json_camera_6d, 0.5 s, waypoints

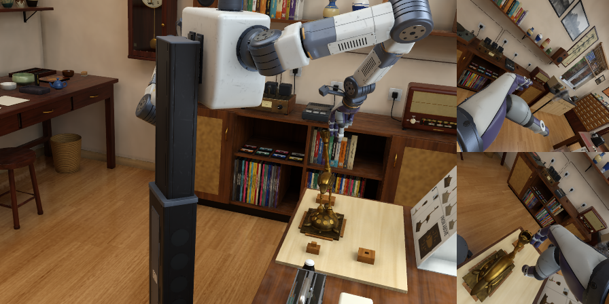R 363 -54 1547, -6 94 34, -4 -34 94, 50, tips 15 14 124, 23 80 125, 6 79 125, -10 40 66, -22 39 59. L -25 -427 1924, 96 25 -11, -20 36 -91, 96, tips 15 12 123, 21 -106 124, 4 -106 125, -13 -107 122, -28 -104 102. Base. Camera 782, 6 -94 -34
{"right": {"position": [0.363, -0.054, 1.547], "rotation": [-0.997, -0.041, -0.061, -0.043, -0.338, 0.940], "gripper": 0.050, "thumb": [0.015, 0.014, 0.124], "index": [0.023, 0.080, 0.125], "middle": [0.006, 0.079, 0.125], "ring": [-0.010, 0.040, 0.066], "little": [-0.022, 0.039, 0.059]}, "left": {"position": [-0.025, -0.427, 1.924], "rotation": [0.189, -0.900, -0.393, -0.203, 0.356, -0.912], "gripper": 0.096, "thumb": [0.015, 0.012, 0.123], "index": [0.021, -0.106, 0.124], "middle": [0.004, -0.106, 0.125], "ring": [-0.013, -0.107, 0.122], "little": [-0.028, -0.104, 0.102]}, "base": [0.000, 0.000, 0.000]}

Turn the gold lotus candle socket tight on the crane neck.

{"right": {"position": [0.362, -0.055, 1.547], "rotation": [-0.951, 0.051, -0.305, -0.304, -0.337, 0.891], "gripper": 0.050, "thumb": [0.015, 0.014, 0.124], "index": [0.023, 0.079, 0.125], "middle": [0.006, 0.080, 0.125], "ring": [-0.010, 0.040, 0.066], "little": [-0.021, 0.039, 0.059]}, "left": {"position": [-0.025, -0.428, 1.923], "rotation": [0.189, -0.899, -0.394, -0.203, 0.357, -0.912], "gripper": 0.096, "thumb": [0.015, 0.012, 0.123], "index": [0.021, -0.106, 0.124], "middle": [0.004, -0.106, 0.125], "ring": [-0.013, -0.107, 0.122], "little": [-0.028, -0.104, 0.102]}, "base": [0.000, 0.000, 0.000]}
